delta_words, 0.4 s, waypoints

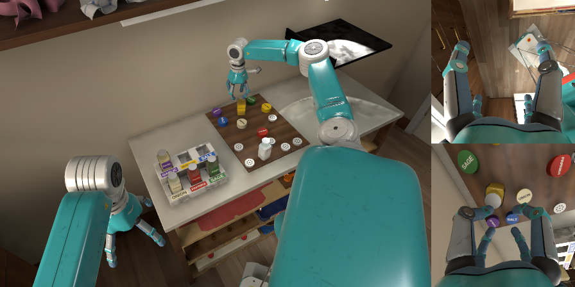R 60 753 957, 0 100 0, -58 0 -81, 47, tips 0 -30 123, 30 0 123, 0 30 123, -30 0 123. L -213 571 255, 0 100 0, 36 0 93, 126, tips 0 73 123, 73 0 123, 0 -73 123, -73 0 123. Base. Camera 1659, -4 75 66, 100 5 0

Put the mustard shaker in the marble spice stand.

R right 17 down 5 away 20 tipaway 0 close 1t500500500i500500500m500500500r500500500 L right 0 B500500500
